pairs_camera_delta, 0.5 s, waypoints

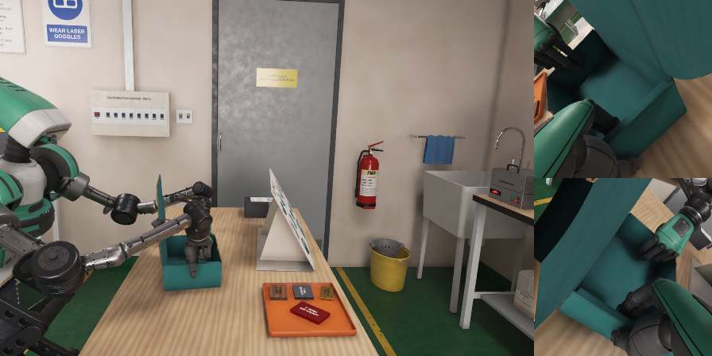R -213 270 1129, -2 99 16, -18 -16 97, 4, tips 15 36 124, 23 56 125, 6 56 125, -10 43 56, -22 41 51. L -247 260 1358, -4 96 27, -4 -27 96, 6, tips 16 -28 125, 22 -49 123, 6 -49 123, -10 -44 56, -22 -42 51. Base. Camera 546, 3 -98 -20

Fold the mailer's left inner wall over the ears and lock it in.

R: position x=+0 y=+23 z=+5 rotation rx=-0.3 ry=-0.1 rz=+0.4 grip=-4 thumb thumb_x=+2 thumb_y=+14 thumb_z=-4 index index_x=-1 index_y=-5 index_z=-2 middle middle_x=+0 middle_y=-5 middle_z=-2 ring ring_x=+0 ring_y=-1 ring_z=+0 little little_x=+0 little_y=+0 little_z=+0 | L: position x=+0 y=+7 z=+0 rotation rx=-0.3 ry=-0.4 rz=+0.1 grip=-6 thumb thumb_x=+0 thumb_y=-17 thumb_z=-4 index index_x=+1 index_y=-1 index_z=+1 middle middle_x=-1 middle_y=+0 middle_z=+0 ring ring_x=+0 ring_y=+1 ring_z=+0 little little_x=+0 little_y=+0 little_z=+0 | base forward=+0 left=+0 turn_left=+0.0
